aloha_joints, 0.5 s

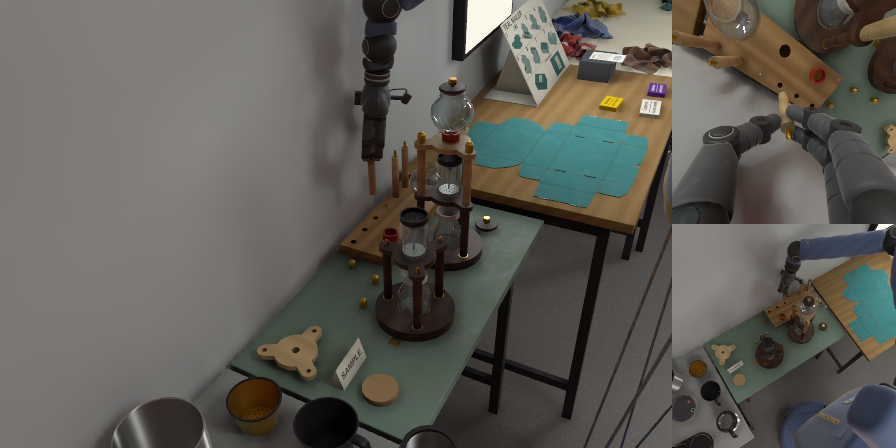R joints 91 38 -116 90 -59 1 23, 837 -255 194, 7 9 -99, -47 88 4, 5, tips 0 -14 176, 15 11 178, -15 16 178. Torso joints 932. Base. Camera 164 998 946, 44 -70 -56, -87 -50 -7
[1.595, 0.669, -2.018, 1.569, -1.026, 0.010, 0.410, 0.04, 0.000, -0.014, 0.176, 0.015, 0.011, 0.178, -0.015, 0.016, 0.178, 0.932, 0.000, 0.000, 0.000]

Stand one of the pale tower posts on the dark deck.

[1.652, 0.562, -1.989, 1.659, -1.093, 0.014, 0.627, 0.00, 0.000, -0.008, 0.173, 0.015, 0.006, 0.176, -0.015, 0.009, 0.176, 0.934, 0.000, 0.000, 0.000]
